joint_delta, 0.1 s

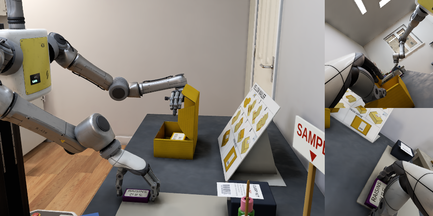R joints 54 81 -91 110 27 -31 84, 612 -405 785, 0 8 -100, 100 0 0, 85, tips 10 0 134, 25 101 136, 7 102 135, -12 102 131. L joints 42 26 8 55 112 -102 -79, 672 207 873, -4 -81 -59, 3 58 -81, 23, tips 15 -31 135, 25 -70 135, 6 -71 135, -11 -71 131. Torso joints 673. Base. Camera 796 -1255 1275, -12 96 -26, 99 12 -1

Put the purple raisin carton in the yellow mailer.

R501500499500502500499495t500506500i500499500m500498500r500498500 L500500500500500500500501t500500499i500500500m500500500r500499500 B500500500
